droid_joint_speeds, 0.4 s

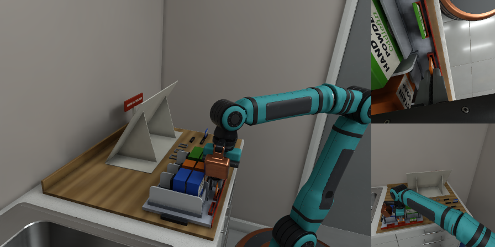R joints -21 -19 115 4 81 -53, 436 166 75, 3 9 -100, -96 28 0, 3. Base. Camera 560 901 554, -1 -93 -36, -100 -1 6

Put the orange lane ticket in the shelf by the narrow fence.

[0.00, 0.00, 0.05, 0.00, -0.05, -0.01, 1.00, 0.000, 0.000, 0.000]
